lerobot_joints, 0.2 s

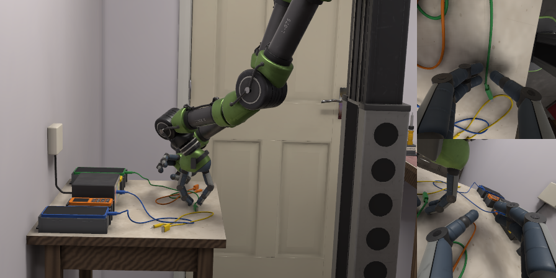R joints 33 11 45 47 -107 -77, 441 -197 902, 44 90 -1, 74 -36 57, 25, tips 0 -21 145, 12 20 147, -12 21 147. L joints -44 21 54 23 -109 35, 360 -105 841, -2 0 -100, -99 16 2, 11, tips 0 14 145, 12 -13 146, -12 -13 146. Torso joints 788. Base. Camera 393 1727 1347, -4 -98 -17, -100 3 3
{"right_j1.pos": 32.7, "right_j2.pos": 11.0, "right_j3.pos": 45.0, "right_j4.pos": 46.9, "right_j5.pos": -107.1, "right_j6.pos": -77.0, "right_grip.pos": 20, "right_thumb_x.pos": 0.0, "right_thumb_y.pos": -21.4, "right_thumb_z.pos": 145.4, "right_index_x.pos": 11.5, "right_index_y.pos": 20.1, "right_index_z.pos": 146.7, "right_middle_x.pos": -11.5, "right_middle_y.pos": 20.8, "right_middle_z.pos": 146.9, "left_j1.pos": -43.7, "left_j2.pos": 20.6, "left_j3.pos": 53.8, "left_j4.pos": 23.2, "left_j5.pos": -108.5, "left_j6.pos": 35.1, "left_grip.pos": 8, "left_thumb_x.pos": 0.0, "left_thumb_y.pos": 14.2, "left_thumb_z.pos": 144.9, "left_index_x.pos": 11.5, "left_index_y.pos": -13.4, "left_index_z.pos": 146.1, "left_middle_x.pos": -11.5, "left_middle_y.pos": -13.5, "left_middle_z.pos": 146.0, "t1.pos": 787.5, "forward.pos": 0.0, "left.pos": 0.0, "turn_left.pos": 0.0}

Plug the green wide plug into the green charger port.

{"right_j1.pos": 32.7, "right_j2.pos": 11.0, "right_j3.pos": 45.0, "right_j4.pos": 46.9, "right_j5.pos": -107.1, "right_j6.pos": -77.0, "right_grip.pos": 20, "right_thumb_x.pos": 0.0, "right_thumb_y.pos": -22.0, "right_thumb_z.pos": 145.4, "right_index_x.pos": 11.5, "right_index_y.pos": 20.2, "right_index_z.pos": 146.6, "right_middle_x.pos": -11.5, "right_middle_y.pos": 20.9, "right_middle_z.pos": 146.9, "left_j1.pos": -43.7, "left_j2.pos": 21.5, "left_j3.pos": 51.2, "left_j4.pos": 22.7, "left_j5.pos": -107.2, "left_j6.pos": 34.1, "left_grip.pos": 10, "left_thumb_x.pos": 0.0, "left_thumb_y.pos": 15.2, "left_thumb_z.pos": 146.1, "left_index_x.pos": 11.5, "left_index_y.pos": -13.9, "left_index_z.pos": 147.3, "left_middle_x.pos": -11.5, "left_middle_y.pos": -13.9, "left_middle_z.pos": 147.3, "t1.pos": 787.5, "forward.pos": 0.0, "left.pos": 0.0, "turn_left.pos": 0.0}
